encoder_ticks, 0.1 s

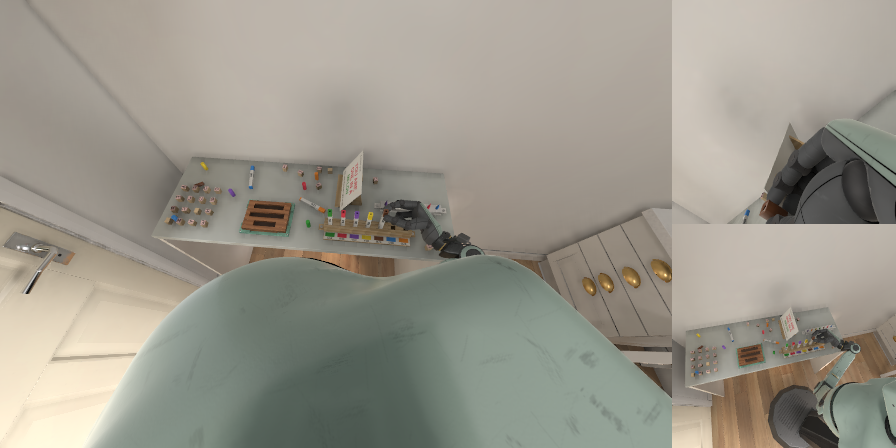R joints 93 13 85 90 -107 10, 295 -371 129, 63 78 -1, 78 -63 -5, 9, tips 19 41 148, 30 68 150, 9 69 150, -14 52 68. Torso joints 628. Base. Head -33 62. Camera 84 -35 739, 39 -25 -88, -54 -84 0
3107,2199,3019,3075,826,2167,9,19,41,148,30,68,150,9,69,150,-14,52,68,628,0,0,2048,1673,2754

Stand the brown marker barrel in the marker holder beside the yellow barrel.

3107,2199,3009,3072,826,2157,0,21,60,142,28,58,146,7,60,145,-14,51,68,628,0,0,2048,1673,2754
